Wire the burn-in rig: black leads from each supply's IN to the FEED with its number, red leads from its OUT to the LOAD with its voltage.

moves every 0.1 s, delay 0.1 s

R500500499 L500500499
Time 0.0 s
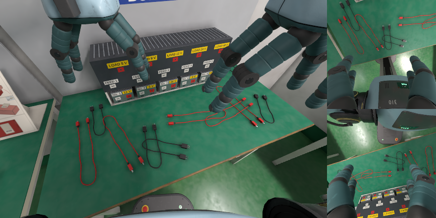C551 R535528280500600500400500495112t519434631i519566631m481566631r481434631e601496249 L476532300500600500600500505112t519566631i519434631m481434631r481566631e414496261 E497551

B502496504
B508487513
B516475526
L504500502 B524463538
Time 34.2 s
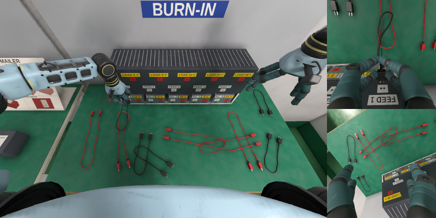C557 R589574316500600500409500543112t519434631i519566631m481566631r481434631e627543253 L449626347501600506400500507000t519500628i519491630m481487630r481514630e399548289 E500557

hold
L500500504
L500500508e506499506
L500499511e509499507
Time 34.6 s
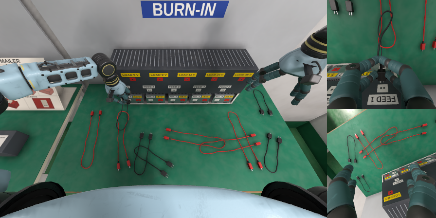C557 R589574316500600500409500543112t519434631i519566631m481566631r481434631e627543253 L449626348501600506400500507000t519500628i519491630m481487630r481514630e399548289 E500557

L499499510e508499506
L499499509e507500505
L499499507
L499499507
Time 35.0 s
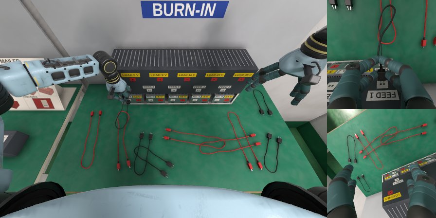C557 R589574316500600500409500543112t519434631i519566631m481566631r481434631e627543253 L449626352501600506400501507000t519500628i519491630m481487630r481514630e402548291 E500557

L500499507
L500499507501500500500
L500499508503500500500
L499499510504500500500
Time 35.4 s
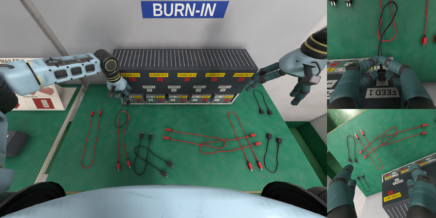C557 R589574316500600500409500543112t519434631i519566631m481566631r481434631e627543254 L449626354501600506400500507000t519500628i519491630m481487630r481514630e403549292 E500557

L499499512505500500500
L499499514505500500500
L500499516506500499500
hold
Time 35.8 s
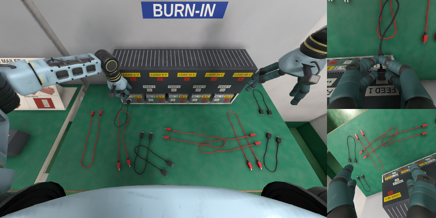C557 R589574317500600500409500543112t519434631i519566631m481566631r481434631e627543255 L449626357501599510400500507000t519500628i519492630m481487630r481514630e404549294 E500557

hold
L499499507
L499499505
hold
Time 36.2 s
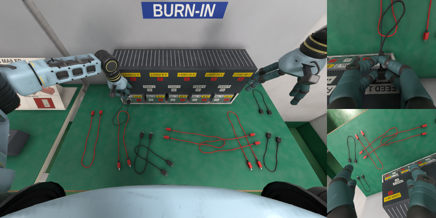C557 R589574317500600500409500542112t519434631i519566631m481566631r481434631e627543256 L449627358501599512400500507000t519500628i519492630m481487630r481514630e404550294 E500557

L500499505
L500499505501500500500
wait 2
L500499502
L500499499t500466468i500549441m500550445r500450446
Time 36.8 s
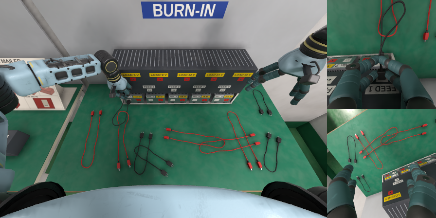C557 R589574317500600500409500543112t519434631i519566631m481566631r481434631e627543255 L449627357501599512400500507000t519500628i519492630m481487630r481514630e403549293 E500557

Lt500476480i500543460m500544462r500456463
L500499499t500500497i500516490m500519490r500481490
Lt500520502i500489500m500494500r500505500
Lt500522503i500484501m500491501r500509501
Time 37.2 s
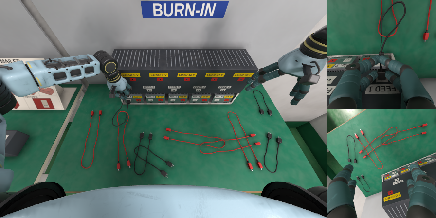C557 R589574316500600500409500542112t519434631i519566631m481566631r481434631e627543254 L449626356501599513400500507000t519502628i519492630m481486630r481515630e402549292 E500557

Lt500522503i500481502m500490501r500509501
Lt500509501i500488502
Lt500501500i500496500m500498500r500502500
L499497497t500497500i500501500
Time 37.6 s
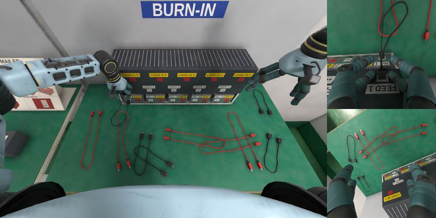C557 R589574316500600500409500543112t519434631i519566631m481566631r481434631e627543253 L449626356501599513400500507033t519525631i519477631m481477631r481523631e402549291 E500557

L499488492r500499500
L499479485
L501473472e484484486
L504473459
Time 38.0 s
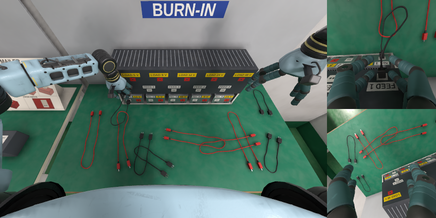C557 R589574316500600500409500543112t519434631i519566631m481566631r481434631e627543253 L449624354501599514400500507029t519523631i519477631m481477631r481523631e400548290 E500557

L514481449498500500500
L525491444497501500500
L537503442495501500500
L544513442495502501500
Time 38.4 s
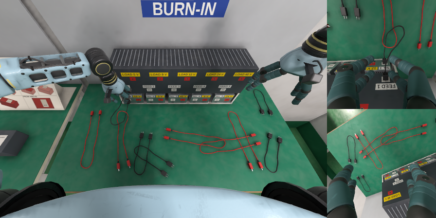C557 R589573316500600500409500542112t519434631i519566631m481566631r481434631e627543254 L453616340501599513400500507029t519522631i519478631m481477631r481523631e395543285 E500557

L547523445494502501500
L546532448494502501500e525512522
L543542450494502500500e529516524
L541549452495502500500
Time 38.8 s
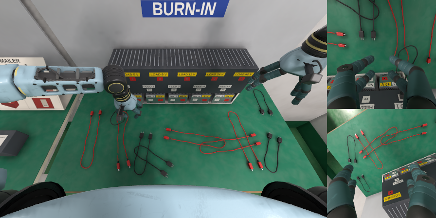C557 R589574316500600500409500543112t519434631i519566631m481566631r481434631e627543254 L467622322500600508400499509029t519522631i519478631m481477631r481523631e399545289 E500557

L536553456495502500500
L531552463496502499500
L522545474497502499500
L513536483
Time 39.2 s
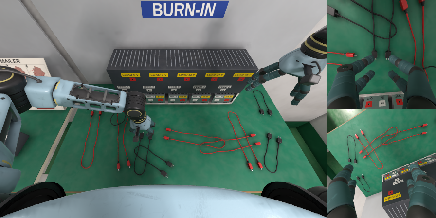C557 R589574316500600500409500543112t519434631i519566631m481566631r481434631e627543254 L479639308499600502401499511029t519522631i519478631m481477631r481523631e410554296 E500557

L506522491
L502511496
hold
L499501499500500500500
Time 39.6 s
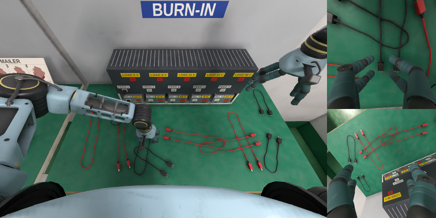C557 R589574316500600500409500543112t519434631i519566631m481566631r481434631e627543253 L483648304500600501401500513029t519522631i519478631m481477631r481523631e415560298 E500557

hold
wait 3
L498499500
hold
hold
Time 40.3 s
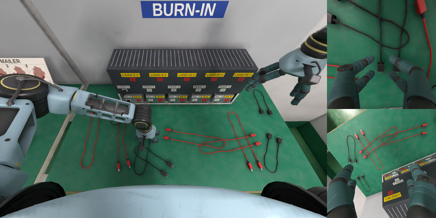C557 R589574316500600500409500543112t519434631i519566631m481566631r481434631e627543253 L483649304500600500401500513029t519522631i519478631m481477631r481523631e415560298 E500557

hold
L500505499
L500511499500499500500
L500518498
L500520498
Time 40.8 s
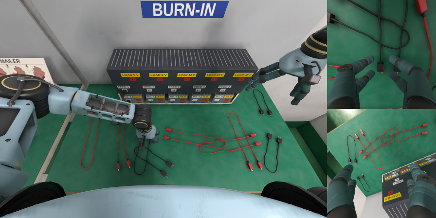C557 R589574316500600500409500543112t519434631i519566631m481566631r481434631e627543254 L483650304500600500401500512029t519522631i519478631m481477631r481523631e415561298 E500557

L500519499
L500515499
L500510499
Le503500501
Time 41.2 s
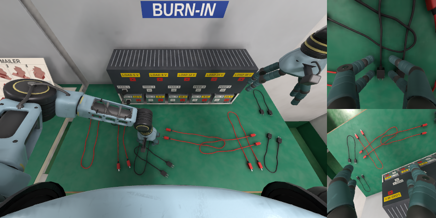C557 R589574316500600500409500543112t519434631i519566631m481566631r481434631e627543253 L483656304500600500401500512029t519522631i519478631m481477631r481523631e417564298 E500557

L499502499
hold
hold
Lt500495500i500504500m500505500r500496500
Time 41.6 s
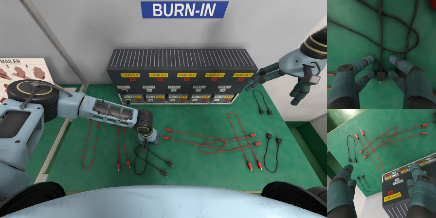C557 R589575316500600500409500543112t519434631i519566631m481566631r481434631e627543253 L483658304500600500401500512028t519522631i519478631m481477631r481523631e417565298 E500557

hold
Lt500495500i500504500r500495500
Lt500494500i500504500m500505500r500496500
Li500504500m500505500r500496500
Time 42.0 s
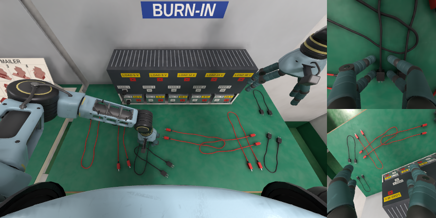C557 R589575316500600500409500543112t519434631i519566631m481566631r481434631e627543253 L483658304500600500401500512022t519519631i519481631m481481631r481519631e418564298 E500557

Lt500494499i500504500m500505500r500496500
Lt500493499i500504500m500501500r500498500
Li500504501m500499500r500501500
Lt500495500i500504500m500499500
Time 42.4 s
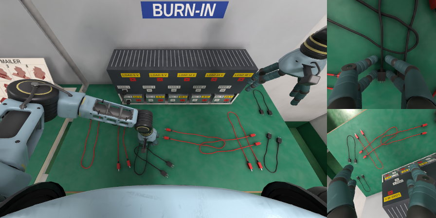C557 R589575316500600500409500543112t519434631i519566631m481566631r481434631e627543254 L483658304500600500401500512012t519513631i519485631m481484631r481517631e417564298 E500557

Lt500496500i500505500
Lt500496500i500505500
Lt500495500i500505500r500499500
Lt500495500i500505500
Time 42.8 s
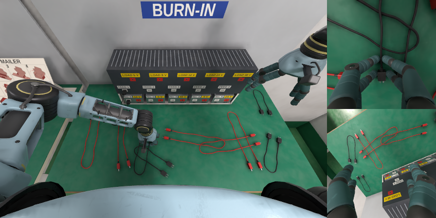C557 R589575316500600500409500543112t519434631i519566631m481566631r481434631e627543254 L483658304500600500401500512002t519508631i519489631m481484631r481518631e417564298 E500557

Lt500495500i500506500
Lt500494500
Lt500489494i500516492m500515494r500485494
Lt500472481i500540470m500540475r500460475
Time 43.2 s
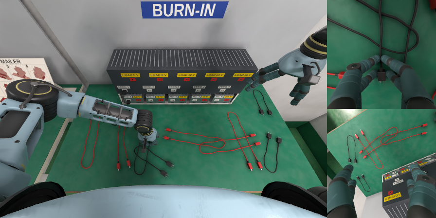C557 R589575316500600500409500543112t519434631i519566631m481566631r481434631e627543254 L483658304500600500401500512000t519506633i519490633m481483631r481518631e417564298 E500557

Lt500460464i500552442m500552450r500448450
Lt500458460i500552434m500552442r500448443
L498498499
L499494499t499462463i500550436
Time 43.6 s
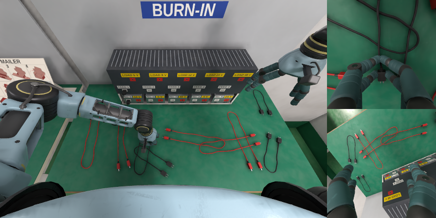C557 R589575316499600500409500543112t519434631i519566631m481566631r481434631e626543254 L483658304500600500401500512000t519502630i519493631m481487630r481514630e417564298 E500557

L499487499
L500481499
L500476499
L499475499
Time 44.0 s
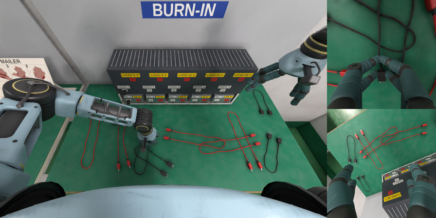C557 R589575316500600500409500543112t519434631i519566631m481566631r481434631e627543253 L483655304500600500401500512000t519502630i519493631m481487630r481514630e417563298 E500557

L499481499
hold
hold
hold
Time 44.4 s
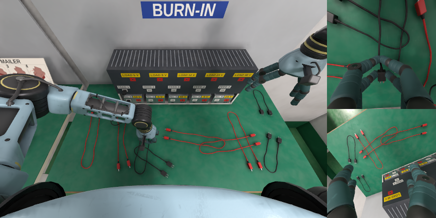C557 R589575316500600500409500543112t519434631i519566631m481566631r481434631e627543253 L483648304500600500401500512000t519502630i519493631m481487630r481514630e415560298 E500557

hold
hold
L499499512500499500500
L498498526501498500500
L497497545502497500500
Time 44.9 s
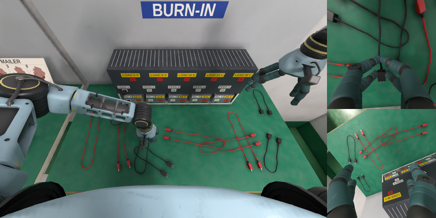C557 R589575316500600500409500542112t519434631i519566631m481566631r481434631e627543254 L483648306500600500401500511000t519502630i519493631m481487630r481514630e415560298 E500557

L497497558504497500500e510496505
L497498565505496500500e513497506
L497498568505496500500e517498507
L498500564504496499500
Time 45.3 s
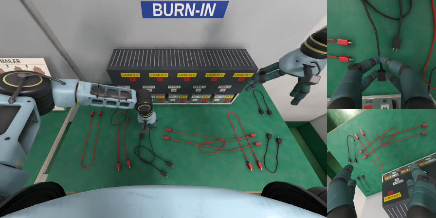C557 R589574316500600500409500543112t519434631i519566631m481566631r481434631e627543253 L483647324499600503400499507000t519502630i519493631m481487630r481514630e417558299 E500557

L498503559504497499500
L498505547
L499505536
L499503521
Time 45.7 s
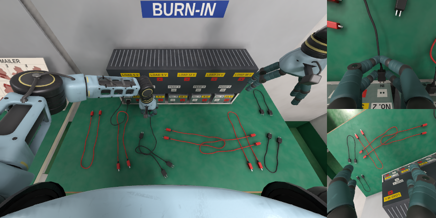C557 R589574316500600500409500542112t519434631i519566631m481566631r481434631e627543253 L482648343500600506400500504000t519502630i519493631m481487630r481514630e424560301 E500557

L499502510501500500500
hold
hold
L499499499
hold
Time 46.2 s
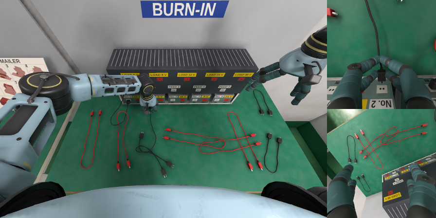C557 R589574316500600500409500543112t519434631i519566631m481566631r481434631e627543253 L482649347500600507400499504000t519502630i519493631m481487630r481514630e427562301 E500557

L499499502
L499499506499500500500
L500499509
L499499510
L499499510
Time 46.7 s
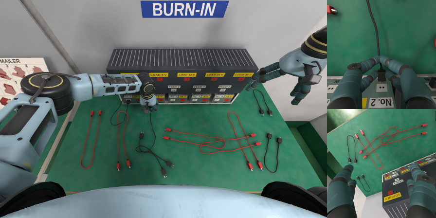C557 R589574316500600500409500543112t519434631i519566631m481566631r481434631e627543253 L482649349500600506400499504000t519502630i519493631m481487630r481514630e428562302 E500557

L499499508
L499499507
L499500507
L500500507501500500500
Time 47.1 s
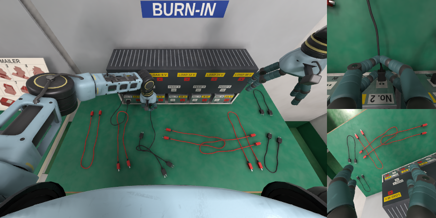C557 R589574316500600500409500542112t519434631i519566631m481566631r481434631e627543253 L482649352500600506400499504000t519502630i519493631m481487630r481514630e430563302 E500557

L499499507502500500500
L499498508503500500500
L499498511504500500500
L499498513505500500500
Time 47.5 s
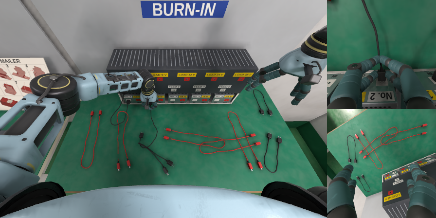C557 R589574316500600500409500543112t519434631i519566631m481566631r481434631e627543254 L482649354499600507400499504000t519502630i519493631m481487630r481514630e431563302 E500557

L499498515506500500500
L499499513
L498499512504500500500
L498499510
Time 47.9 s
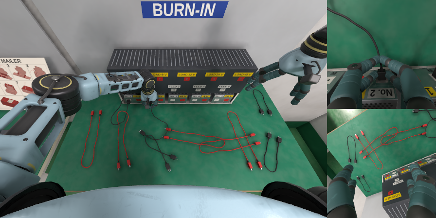C557 R589574317500600500409500543112t519434631i519566631m481566631r481434631e627543255 L483649357499599511400499504000t519502630i519493631m481487630r481514630e432564304 E500557

L498499507
L498499505e499494501
hold
hold
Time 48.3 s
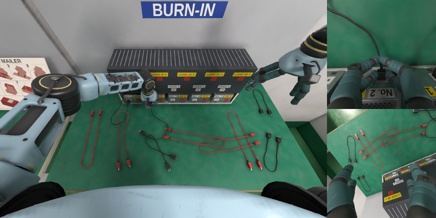C557 R589574317500600500409500543112t519434631i519566631m481566631r481434631e627543255 L483649357499599512400498504000t519502630i519493631m481487630r481514630e432563304 E500557

hold
hold
L499499502
L499499499t499463465i500549438m500551444r500449444
Lt500473477i500543458m500545462r500455462
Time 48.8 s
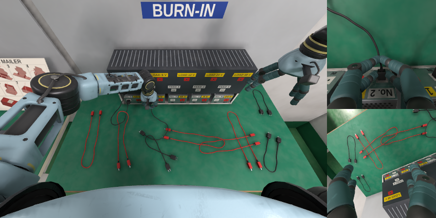C557 R589574317500600500409500543112t519434631i519566631m481566631r481434631e627543255 L483649356499599512400499504000t519502630i519493631m481487630r481514630e432563303 E500557

L499499499t500498495i500516488m500519490r500480490
Lt500518501i500488499m500494500r500505500
Lt499520502i500482501m500490501r500508501
Lt499520503i500479502m500490501r500509501
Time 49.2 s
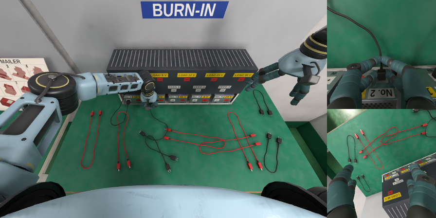C557 R589575316500600500409500543112t519434631i519566631m481566631r481434631e627543253 L483649355499599513400499504000t519507628i519494629m481485630r481516631e431562302 E500557

L499499499t500508501i500482502
Lt500501500i500485501m500498500r500502500
L500498497i500486502
L501489492i500486502
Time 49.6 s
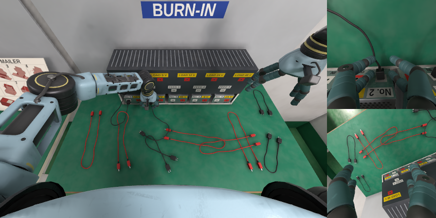C557 R589575316500600500409500543112t519434631i519566631m481566631r481434631e627543253 L482649355499599513400498504027t519524631i519480629m481476631r481524631e431562302 E500557

L501479484500499500500
L499470469499495500500i500501501
L497468453497489500500i500507500
L495472441494476499500i500509500e472481494
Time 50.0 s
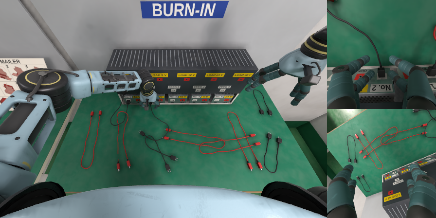C557 R589575316499600500409500543112t519434631i519566631m481566631r481434631e626543253 L482644351499599513400498503038t519523631i519468631m481477631r481523631e426558302 E500557

L492478436491463498500t500495500i500505500m500505500r500495500e473487492
L491488436489453496500i500506500e473494490
L490496439488448495500t500495500i500506500m500505500r500495500e473502488
L490507441489447493500t500495500i500506500m500505500r500495500e470507485
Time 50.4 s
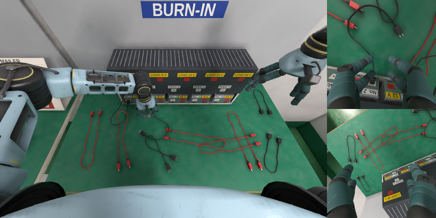C557 R589574316499600500409500542112t519434631i519566631m481566631r481434631e627543253 L481636332498600506405500469026t519519631i519477631m481480631r481520631e417553299 E500557

L490515444490447492500t500495500i500506500m500505500r500495500
L490524448491451492500t500495500i500506500m500505500r500495500
L492529455493458492500t500495500i500506500m500505500r500495500
L494533467495468494500t500495500i500506500m500505500r500495500
